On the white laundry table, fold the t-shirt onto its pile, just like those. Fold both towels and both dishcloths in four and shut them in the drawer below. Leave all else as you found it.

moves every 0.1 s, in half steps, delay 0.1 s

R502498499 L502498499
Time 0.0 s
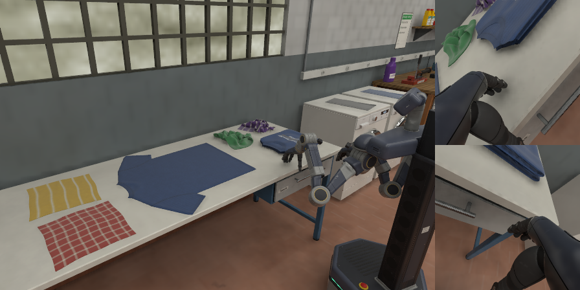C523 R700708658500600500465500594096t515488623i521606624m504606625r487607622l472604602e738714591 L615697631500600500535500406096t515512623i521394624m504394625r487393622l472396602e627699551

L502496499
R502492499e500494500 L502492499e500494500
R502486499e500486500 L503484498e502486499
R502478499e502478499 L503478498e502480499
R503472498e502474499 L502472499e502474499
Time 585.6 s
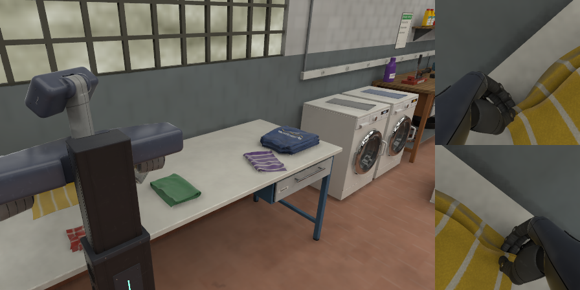C523 R326699592498600502442497581007t516540621i521560623m504565624r487563621l472565610e415658537 L276696557498600502556503417000t516456622i521441625m503442625r488446621l473445609e301638455

R504502495t500504499i500496500m500497500r500497500l500497500
R504502495t500504499i499496499m500497500r500497500l500497500
R505500497
R505502497t500506498i500496499m500497500r500498500l500498500
R504502495r500498500
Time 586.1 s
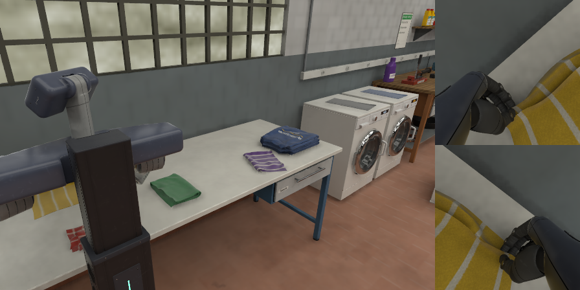C523 R327699591498600502442497581002t516542621i520557624m504560624r487559621l473561610e415659536 L277696557498600502556503417000t516456622i521441625m503442625r488446621l473445609e301638455

R504500495i500495499l500498500
R504502495t501507498m500498500r500498500
Ri499494499
R504502495i500494498m500497499l500499500
Rt501508497i500493498r500499500l500498500
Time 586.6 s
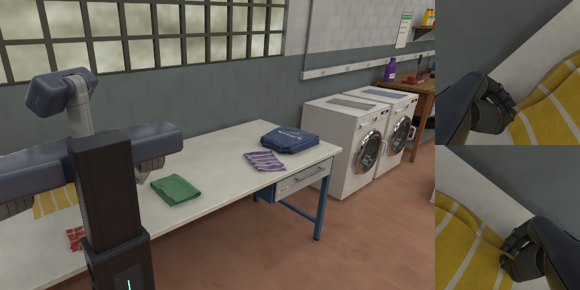C523 R327699590498600502442497581001t516542621i521557624m504559624r487556621l472558610e416659536 L277696557498600502556503417000t516456622i521441625m503442625r488446621l473445609e301638455

Rm500497499r500499500
R503502498
hold
Rr500499500
Rm501497499
Rt501509497
hold
Ri499493498m500497499
Rl500499500
Rt500510497m500496499
R502500496i500492497r500499500
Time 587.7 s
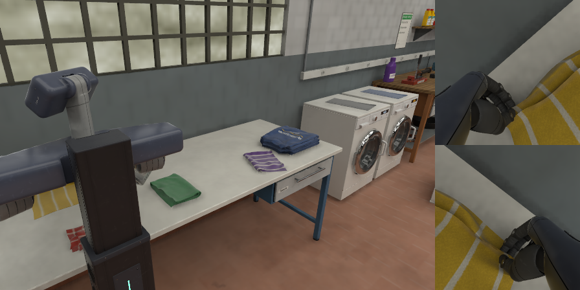C523 R328698590498600502442497581001t516542622i521557625m504558624r487554621l472556610e416659536 L277696557498600502556503417000t516456622i521441625m503442625r488446621l473445609e301638455

R504494495t501510496 L502496496t501489496
R503490493500502500500t501510496i500491497m500496498l500499500 L503496493i499510497m501504499
R502484492r500499500 L503496493
R502482492500502500500 L503496493
R505484492 L502496492r500501500
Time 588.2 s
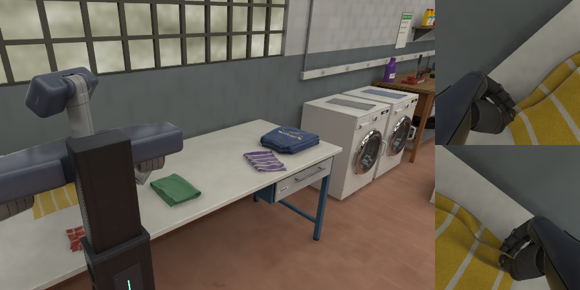C523 R328696589498600502443497582000t516542622i521557625m504558625r487553621l472555610e416660536 L277695556498600502556503417000t516456622i520441625m504442625r488446621l473445609e300639454

R505484490500502500500 L504492491l500501500
R509484488 L509486488
R511482484 L511482484
R513482483 L511482484
R511482484503500501500 L510482485
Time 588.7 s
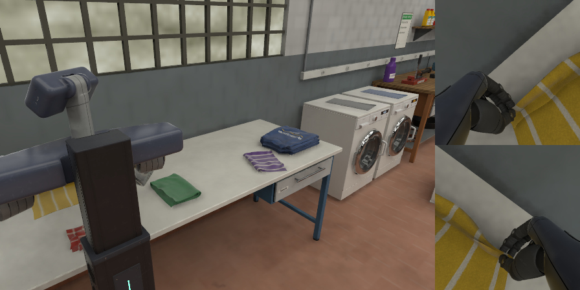C523 R330692586498600502444497583000t516542622i521557625m504558625r487552621l472554610e418660536 L278692553498600502556503417000t516456622i520441625m504442625r488447621l473446609e298639451

R511484484 L511482484503500501500
R510482482 L511480484
R512478481501500502500 L515480482
R515476482 L514478480501500502500
R515478482503500501500e512500504 L514478480
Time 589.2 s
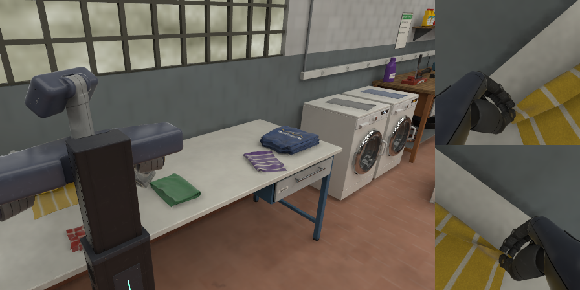C523 R333687581497600504444495583000t516542622i521557625m504558625r487552621l472554610e420663535 L281687549498600504556504417000t516456622i520441625m504442625r488447621l473446609e296638446

R512478481503500501500 L515478479501500502500
R512478481501500502500 L515478479503500501500
R514478480501500502500 L514478480503502501500e490492480
R512476481 L513478478501500502500
R512476481503500501500 L514476480501500502500
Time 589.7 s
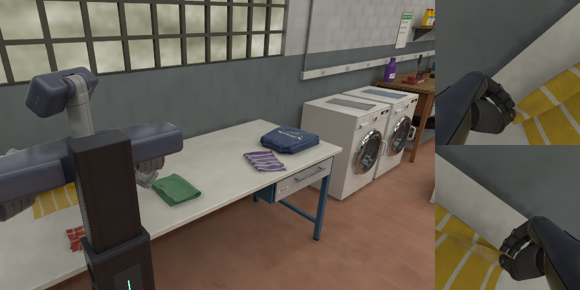C523 R336681576496600506444493583000t516542622i521557625m504558625r487552621l472554610e423664535 L285681544496600506556507417000t516456622i520441625m504442625r488447621l473446609e293638440

R513478483 L514476480503500501500
R511484487501500502500 L511482484
hold
hold
hold
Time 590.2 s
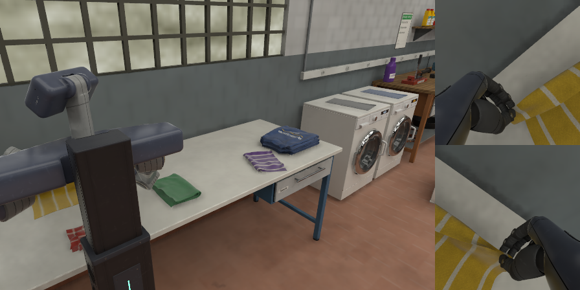C523 R338677573495600507444491583000t516542622i521557625m504558625r487552621l472554610e425664535 L287677540495600507556509418000t516456622i520441625m504442625r488447621l473446609e292637436

hold
hold
L503498501
hold
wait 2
R506498494503500501500 L505500490502500503500
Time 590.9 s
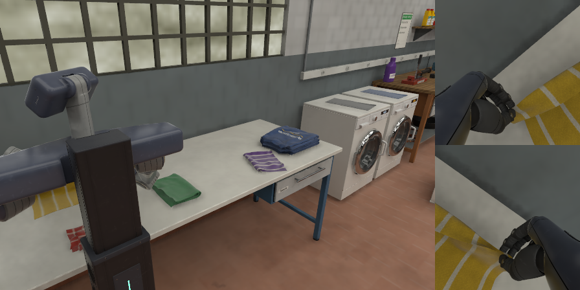C523 R338677573495600507444491583000t516542622i521557625m504558625r487552621l472554610e424664535 L287677540496600507556508418000t516456622i520441625m504442625r488447621l473446609e292637437

R507500489504500502500 L512500481504500502500
R508500486504500502500 L515500479504500502500
R509500488504500502500 L514500480504500502500
R510500489504500502500 L512500481504500502500
R510502489504500502500 L513502483504500502500e499506482
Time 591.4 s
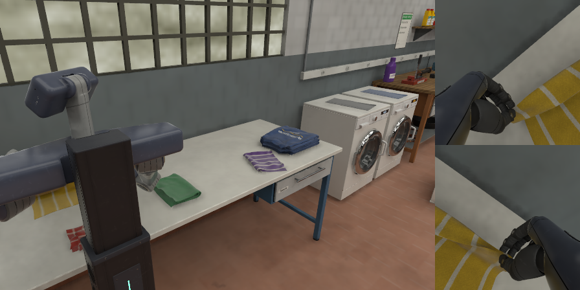C523 R339677571493599510444488582000t516542622i521557625m504558625r487552621l472554610e426667533 L289678537494599510556512418000t516456622i520441625m504442625r488447621l473446609e291639432

R509506488504500502500 L513508483504500502500e500506484
R509512488504500502500 L511512484502500503500
R509514488 L511514484501500502500
R511516487502500503500 L510514485504500502500
R511514487504500502500 L511516487
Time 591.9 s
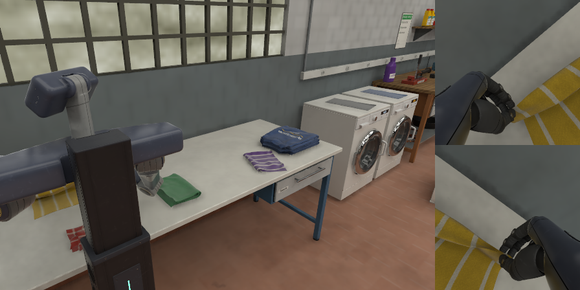C523 R341680568492599513445484582000t516542622i521557625m504558625r487552621l472554610e430670530 L292680532491599513556516418000t516456622i520441625m504442625r488447621l473446609e292642428

R509514488504500502500 L512514486504500502500
R508514486 L511514487
R511514487503500501500 L510514485502500503500
R509514488504500502500 L510514485502500503500
R509514488504500502500 L512514486503500501500
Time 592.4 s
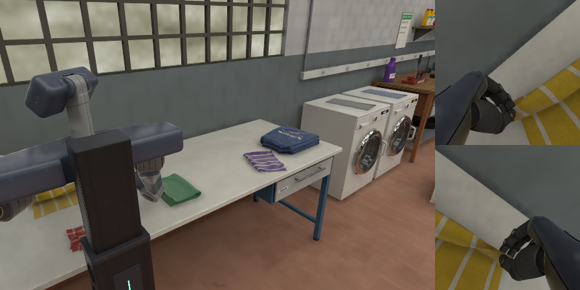C523 R343684565490598516445481581000t516542622i521557625m504558625r487552621l472554610e433675525 L294685529489598516555520419000t516456622i520441625m504442625r488447621l473446609e293647423

R511514487504500502500 L511514484503500501500
R509514488 L511514487504500502500
R506508494501500502500 L506508491
R503502498m500496499
hold
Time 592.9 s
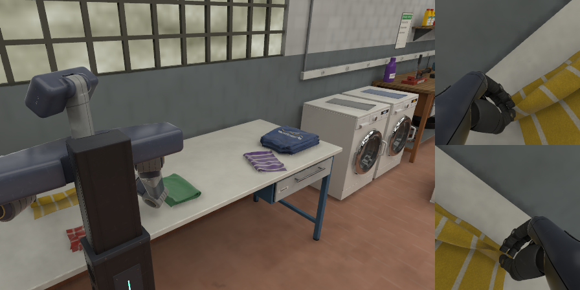C523 R345688562487597518445478581000t516542622i521557625m504558625r487552621l472554610e436678520 L296688526487597519555523420000t516456622i520441625m504442625r488447621l473446609e295651419

hold
Rt501511496
hold
hold
Rm500495498l500499500
Ri499490497
hold
Rr500499500
Rt501512495
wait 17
R502500499 L502500499e497492502
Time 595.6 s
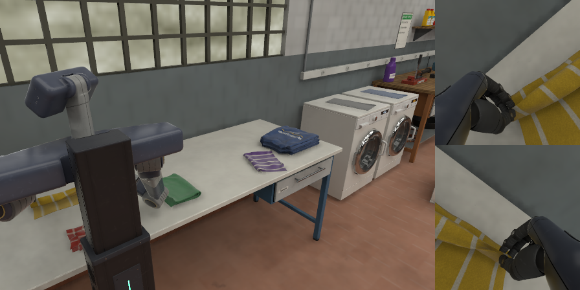C523 R345688562487597518445478581000t516542623i521557626m503557625r487551621l472554610e436679520 L296688526487597519555522419000t516456622i520441625m504442625r488447621l473446609e295651419

Re504490500 Le498488501
Re507482496 Le504488500
R502500499e507478489 L502500499e509486499
Re508476486 Le509484499
Re508474483 Le511482498
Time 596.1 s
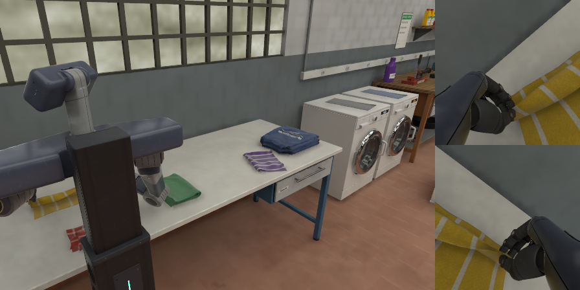C523 R345688562487597518445478581000t516542623i521557626m503557625r487551621l472554610e438675519 L296688526487597519555522419000t516456622i520441625m504442625r488447621l473446609e296648418

Re508472483 Le511480498
Re507470484 Le511478498
Re507468484 Le512478500
Re506468487 Le512480500
Re504472488 L502498499e510480501
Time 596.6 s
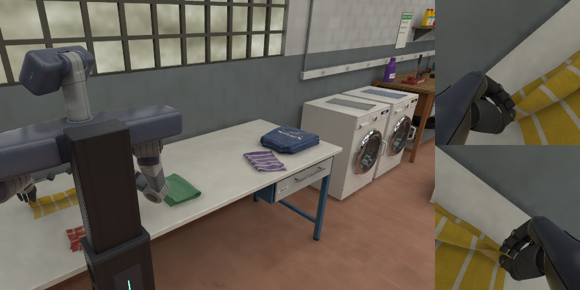C523 R345688562487597518445478581000t516542623i521557626m503557625r487551621l472554610e440667514 L296688526487597519555522419000t516456622i520441625m504442625r488447621l473446609e299642418

R502498499e504476491 Le507484500
Re501482495 L502496499e505488501
R502498499 Le505492501
hold
hold
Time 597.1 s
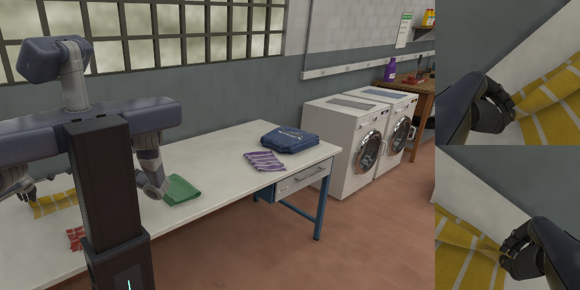C523 R345688562487597518445478581000t516542623i521557626m503557625r487551621l472554610e441662511 L296688526487597519555522419000t516456622i520441625m504442625r488447621l473446609e301638417

hold
hold
R501500502 L502500496
R499504505503500501500 L504504495501500502500
R499508505 L506506494
R499508505 L506508494503500501500
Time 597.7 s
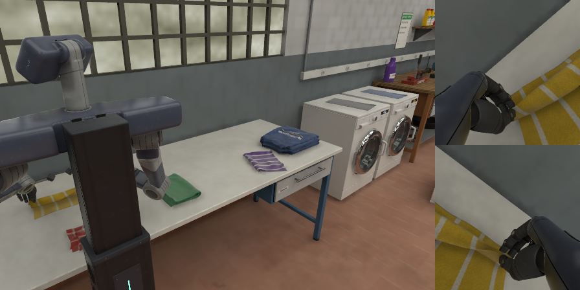C523 R345689563487597519445477581000t516542623i521557626m503557625r487551621l472554610e441661511 L297689525487597519555523420000t516456622i520441625m504442625r488447621l473446609e302639417

R499506505501500502500 L505508492
R499506505 L505506492501500502500
R499504503
hold
hold
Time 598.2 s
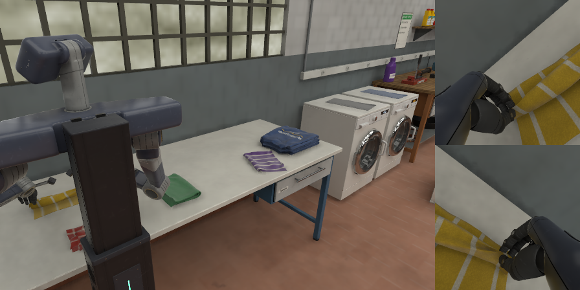C523 R344691565487597520445476580000t516542623i521557626m503557625r487551621l472554610e440661512 L297691524486597520555524420000t516456622i520441625m504442625r488447621l473446609e303641415

hold
Rt500509497i499492497m501496499 Lt500492497i500508497
Rt500506498i499493498m501497499 Lt500495498i500507498m500503499
Rt500505498i499494498 Lt500496499i500506498l500499500
Rt500501500i500497499m500499500r500503500l500503500 Lt499501500i500504499m500502499r500497500l500497500
Rt499495501i500502499m500502500r500508500l500507500 Lt499508502i501500500m500499500r500493500l500494500
Rt499493502i500503500m500503500r500508500l500507500 Lt499509502i501499500m500498500r500493500l500494500
Rt499493501i500504500l500506500 Lt499509501l500495500
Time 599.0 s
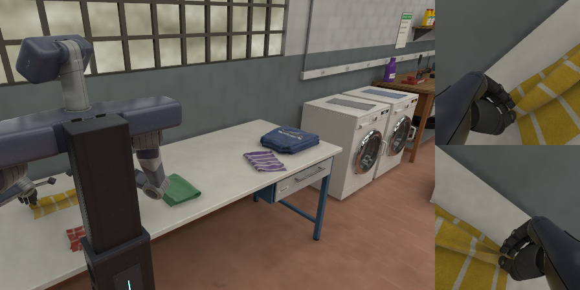C523 R344691565487597520446476580003t515539624i521557625m504558625r487557621l472558609e440661512 L297691524486597520555524420003t515461624i521442625m504442625r488443621l473441609e303641415

Lt500504500
Rt500499500i500501500
hold
Rt500498500i500501500m500502500r500502500l500502500 Lt500502500i500498500m500498500r500498500l500498500
hold
R502496499t500497500i500502500m500502500r500503500l500502500 L502496499t500502500i500497500m500497500r500497500l500498500
R502490499 L502490499499500498500
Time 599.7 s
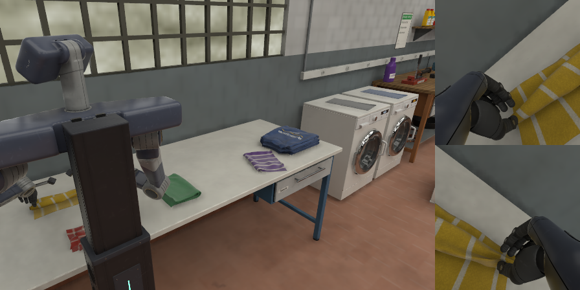C523 R344691565487597520446476580014t515532624i521561625m504562625r487562621l472564610e440661512 L297691524486597520555524420014t515468624i521439625m504439626r488438621l473436609e303641415

R500486500499500498500i500502500m500502500r500502500l500502500 L500486500t500502500i500498500m500498500r500498500l500498500
R500486500496500498500 L501486502497500499500
R501486502t500498500i500502500m500502500r500502500l500502500 L501486502497500499500t500502500i500498500m500498500r500498500l500498500
R501486502497500499500 L500486500496500498500
R502482499496500498500 L500482500496500498500
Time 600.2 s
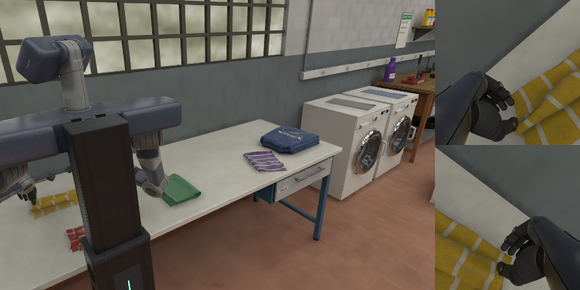C523 R344688565488598518445478581019t514530624i521564625m504564625r487565621l472567610e439660514 L297688524488598518555522419019t515470624i521436625m504436626r488435621l473433609e302639416

R502478496495500496500 L499478503495500496500e482476516
R502476496494500494500 L499476503492500495500
R502476496492500495500 L497474502492500495500
R505474497492500495500 L499474503492500495500
R504474495492500495500 L501474502492500495500
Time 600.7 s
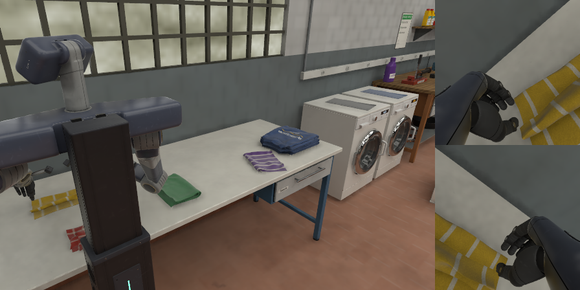C523 R344682564492599512445485582021t514529624i521564625m504564625r487565621l472567610e437658518 L297682525492599512556515418021t515471624i521435626m504435626r488435621l473433609e297633419

R502478496495500496500 L501478502495500496500
R503490498496500498500
hold
hold
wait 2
R495512503499498498500t501502500r500498500l500499500 L501512509496500498500m500501500
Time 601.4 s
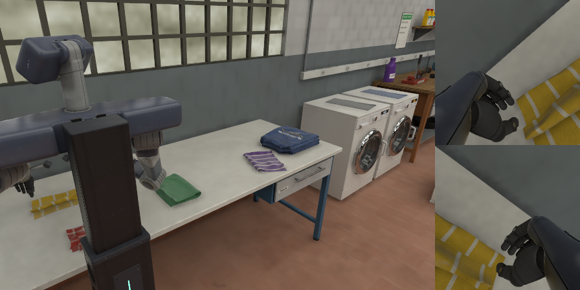C523 R344679564494599509444490582021t514529624i521564625m504564625r487565621l472567610e435656521 L296679525494599509556511418021t515471624i521435626m504435626r488435621l473433609e296630422

R489524509495498496500t501506499i500498500m500498500r500497500l500497500 L499524517493500497500i500501500r500501500
R486530511492498495500t500503500i500497500m500497500 L499528522493498497500
R486530511492498495500t501506498i500497499m500498499r500497500l500496500e485484518 L499530522492498495500l500501500e503496536
R487528510493498497500t500501500i500497500m500497500 L499528522494498494500t500499500e503494536
R487526510493498497500t500504499i500498500m500498500r500497500l500497500 L498526520495498496500t501500500i500501500m500501500r500501500
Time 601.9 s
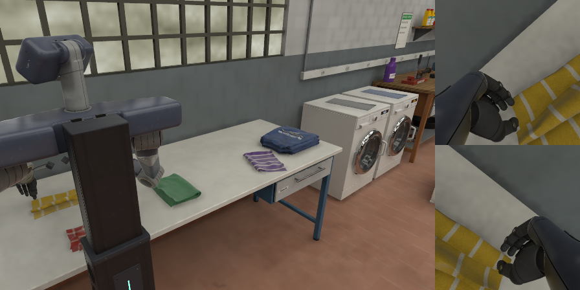C523 R341685566498600504443496582013t515533624i521562625m504562625r487562621l472564610e433654524 L296685530497600503557504418020t515471624i521436625m504436626r488435621l473433609e296630428

R486528508495500496500t501513496i500493498m500496499 L498526520493498497500t501496499i499503499m500502499
R486526508495500496500t500499500i500499500m500499500 L500526519493498497500t500499500i499500500m500501500
R494520506t501507498i500495499m500497499 L500520512
R500512500t499494503i500502502m500500501 L502514503i500499500
R501510497t500502500i500499500m500499500 L502510499
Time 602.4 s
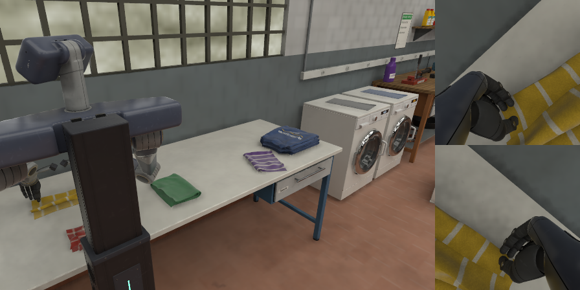C523 R338692569502600499442502581003t516540622i521557624m504559625r487559621l472561610e428652526 L295693535501600498558498419017t515469624i521437625m504437625r488436621l473434609e298630436

R501510497t499494502i500502501m500500501 L502508496
R502510499 L501510497
R502510499 L500510500
R502510499 L502510499
R503510498 L502508499
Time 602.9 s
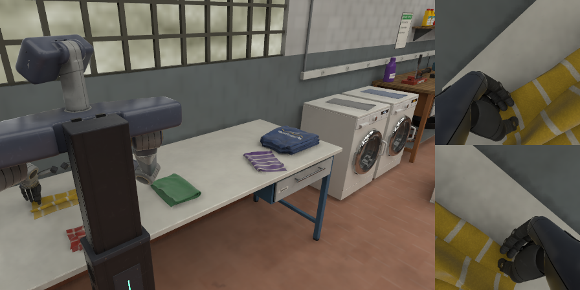C523 R338696568501600499442502581007t515536624i521558626m504558626r487559621l472561610e429652526 L295696535501600498558498419017t515469624i521437625m504437625r488436621l473434609e299632436

R503510498 L502508499
R503508501 L503508498
L501506497
R502500499 L501502497
Rm500501500
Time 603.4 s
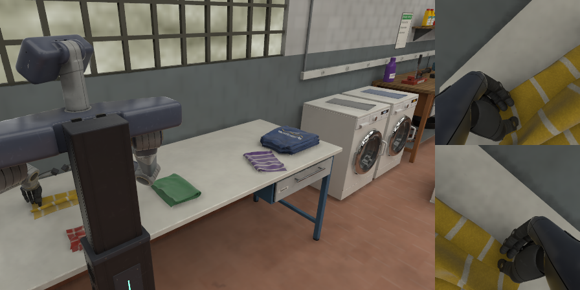C523 R338698568501600499442502581007t515535624i521558625m504558625r487559621l472561610e429653525 L295698535501600498558498419017t515469624i521437625m504437625r488436621l473434609e300633436

Lm500499500
L502500499
hold
Rt500498500i500503500m500502500r500501500l500502500 Lt500503500i500497500m500497500r500498500l500498500
R503500498t500497500i500505500m500505500r500503500l500503500 L502500496i500496500m500496500r500497500
R504500495t500498500m500504500r500502500l500502500 L504500495m500495500l500498500
R505498492t500495500i501508500m500508500r500505500l500505500 L506500494t500504500i501494501m500493501r500496500l500496500
R505500492t500497500i501506500m500504500r500502500l500502500 L506500494t500503500l500497500
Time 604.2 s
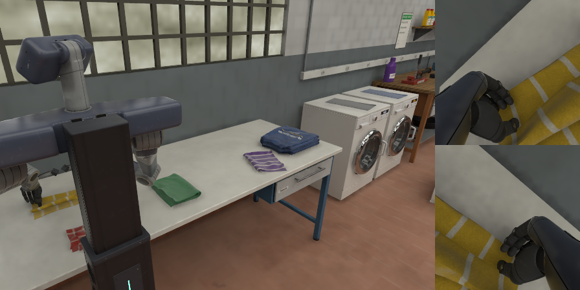C523 R338698568501600499442502581014t515533624i521562625m504562625r487561621l472563610e429653525 L296698534501600498558498419024t515472624i521434625m504433625r488434621l472432609e300633436

R506500494t500494500i500508500m500505500r500506500l500506500 L506500494t500506501i501491501m500491501r500495500l500494500e497494499
R506498494t500497500i500502500m500501500r500503500l500503500 L505500492t500502500i500494500m500494500r500498500l500498500
R505500492t500493500i499506500m500505500r500507500l500507500 L503500493t500506500i500490500m500491500r500494500l500494500
R505500492t500497500i500501500m500502500r500503500l500503500 L503500493t500502500i500495500m499496500r500498500l500498500
R506498491t500493500i500506500m500507500r500507500l500507500 L505500492t500507500i500491499m499492500r500494500l500494500
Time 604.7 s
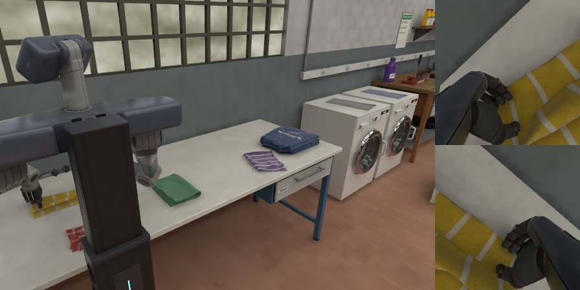C523 R339698566501600499442502581029t515526624i521570625m504569625r487569621l472571610e430654523 L297698533501600499558498419040t515479624i521423625m504423625r488427621l472425609e300633435

R508498493t500497500i500502500m500504500r500502500l500502500 L506500494t500504500i500495499m500495500r500497500l500497500
R506500494t501492500i500507500m500508500r500507500l500507500 L506500494t500507500i500492499m500492500r500493500l500494500
R506500494t501497500i500501500m500501500r500502500l500502499 L506500494t500504500i500497500m500495500r500496500
R505498492t500492500i500507500m500506500r500508500l501507499 L505500492t501506500i500499501m500493500r500494500l500494500
R505498492t500498500i500502500m500502500r500502500l501502500 L505500492i500502501
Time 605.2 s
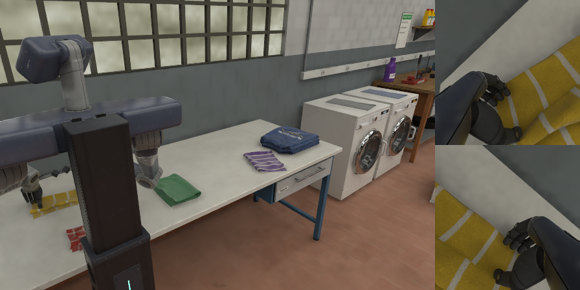C523 R341698565501600499442502581043t515518624i521576625m504576625r487576621l472578609e431655522 L298698531500600498558498419056t514486624i521415625m504415625r488420621l472418609e300633433

R506500494t500492500i500508500m500508500r500508500l500508500 L506500494t500506500i500499501m500493501r500494500l500495500
R506500494t500499500i500501500m500501500r500501500l500502500 L506500494t500503500m500496501r500497500
R505498492t500492500i500508500m500508500r500508500l500505500 L505500492t500506500i500496500m500493500r500495500l501498500
R505498492t500499500i500501500m500502500r500501500l500502500 L505500492t500504500m500495500l500497499
R506500494t500491500i500508500m500509500r500508500l500505500 L506500494t500506500i500495500m500493500r500494500l500495498
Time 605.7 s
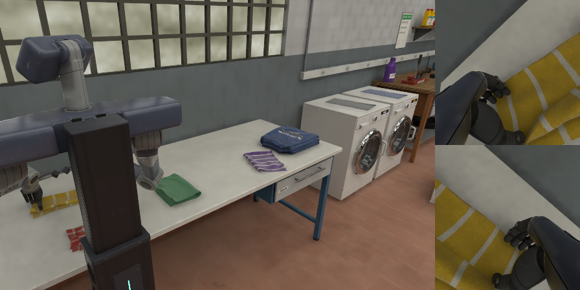C523 R342698563501600499442502581059t515510624i521584625m504584625r487585622l472586609e432656521 L299698530500600499558499419069t515493625i521412626m504407625r488412622l473411609e300634432

R506500494t500499500i500501500m500501500r500501500l500502500 L506500494i500498500m500496500r500497500l500496499
R506498491t500491500i500508500m500508500r500508500l500507498 L506500494499500498500t500506500i500495500m500493500r500494500l500494498
R506498491t500498500i500501500m500503500r500501500l500502499 L505500492i500497500m500496500r500497500
R506500494t500491500i500508500m500509500r500509500l500508497 L505500492t500509500i500495500m500493500r500494500l500495498
R506500494t500498500i500501500m500501500r500502500l500502499 L506500494t500507499m500496500r500497500
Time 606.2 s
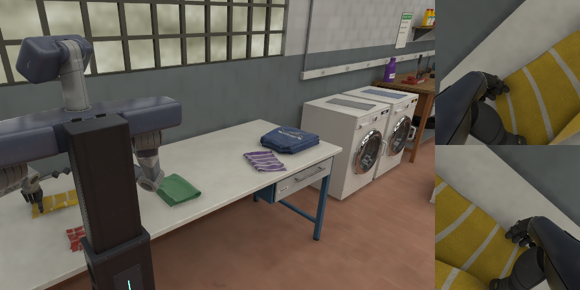C523 R343698561501600499442502581073t515503624i521591625m504591625r487591622l472592608e434657519 L300698528501600498558498419083t515501625i521406626m504400625r488406622l473405607e300634430

R505498492t500491500i500508500m500508500r500509500l500507497 L506500494t500508499i500495500m500494500r500494500l500495498
R505498492t500498500i500502500m500503500r500502500l500501499 L504500495i500496500m500495500l500496498
R506500494t500492499i500508499m500509500r500508500l500506497 L503500493t500506498i500495499m500493499r500494500l499496498
R506500494t500497500i500504500m500502500r500502500l500502499 L505500492t500501500m500496500
R506498494t500492499i500505500m500508500r500508500l500505497 L506500494t500502500i500495499m500494500r500495500l500496498
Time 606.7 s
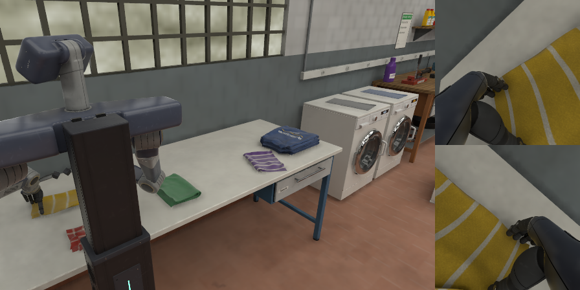C523 R344698560501600499442502581092t515494624i521600625m504601625r487601622l472600605e435658518 L301698527501600498558498419096t515511623i521398625m504392624r488397622l472399604e300635429

R505498492i500504499m500507500l500504498 L506498494m500497500
Rm500505500
R503500498m500501500 Lm500501500
Rm500499500 Lm500504501
Lm500505501
Lm500506501
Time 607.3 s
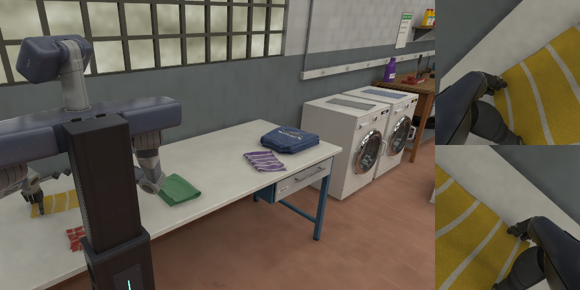C523 R345698559501600499442502581096t515488623i521603625m504607625r487607622l472605602e435658517 L302698526501600498558498419096t515512623i522394624m504389625r488393622l472396602e300635428

hold
Lm500504500
hold
hold
R502494496501500502500e504498507 Lm500501501
R503490493504500502500
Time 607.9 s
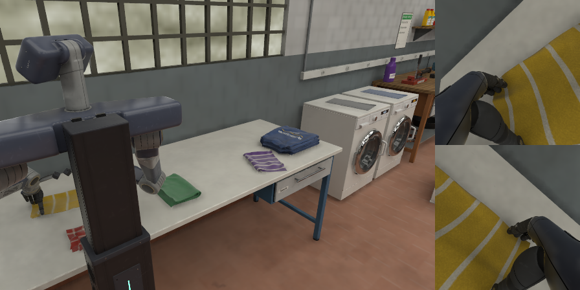C523 R345698559501600499442502581096t515488623i521603625m504607625r487607622l472604602e435658517 L302698526501600498558498419096t515512623i522394624m504395625r488393622l472396602e300635428

R503488493504500502500
R502490492504500502500
R503494486 Lm499500500
R504498479501500502500
R504502476501500502500 Lm500499500
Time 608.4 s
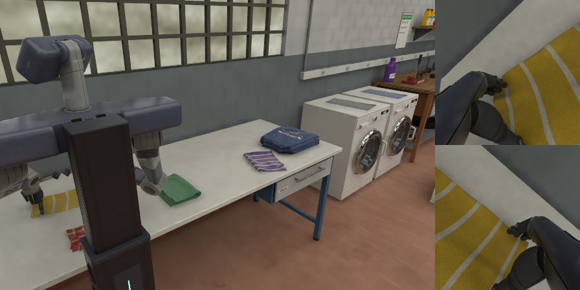C523 R345696556499600502442498581096t515488623i521603625m504607625r487607622l472604602e437659516 L302698526501600498558498419096t515512623i521394624m504395626r488393622l472396602e300635428

R504504479
R502506487
R501508495
R501510497
R502510499500498500500
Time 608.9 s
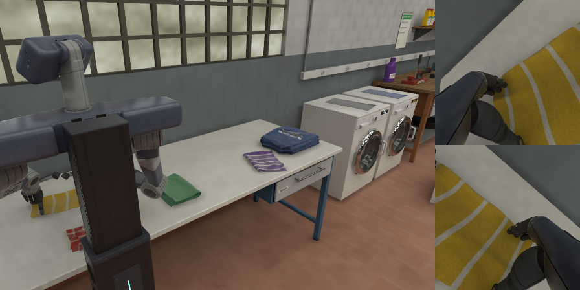C523 R346697553499600502442497581096t515488623i521603625m504607625r487607622l472604602e438661513 L302698526501600498558498419096t515512623i521394624m504394625r488393622l472396602e300635428

R503504501501494502500 Lm500499500
R504500502501492502500
R507500503500492500500
R507500503500490500500
R507500503500490500500 L502500499
